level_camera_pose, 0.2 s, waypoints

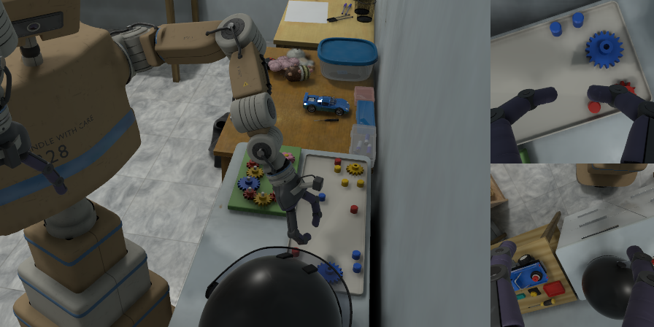R -326 499 546, 0 100 0, 56 0 83, 126, tips 0 -74 146, 0 74 147. L 147 801 809, 46 86 -23, -46 1 -89, 31, tips 0 24 130, 0 -24 130. Base. Camera 856, 0 60 80, 100 0 0
R418625386500600500556500583126t500500500i500500500 L537700452546586477454501411031t500500500i500500500 B500500500

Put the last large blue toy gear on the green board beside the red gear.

R419625386 L544707434537585463429501430032
